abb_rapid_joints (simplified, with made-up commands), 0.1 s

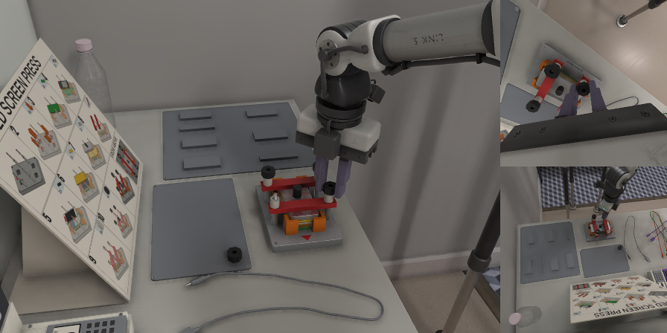R joints -85 106 106 136 91 67 69, 549 119 831, 0 0 -100, -89 46 0, 22. Torso joints 624. Base. Camera 619 706 1268, 8 -82 -57, -100 -10 0
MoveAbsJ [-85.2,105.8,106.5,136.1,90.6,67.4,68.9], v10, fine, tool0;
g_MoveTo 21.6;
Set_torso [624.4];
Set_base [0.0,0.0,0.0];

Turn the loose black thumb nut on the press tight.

MoveAbsJ [-85.2,105.8,106.4,136.1,90.6,67.4,69.0], v10, fine, tool0;
g_MoveTo 14.9;
Set_base [-0.1,0.1,0.0];
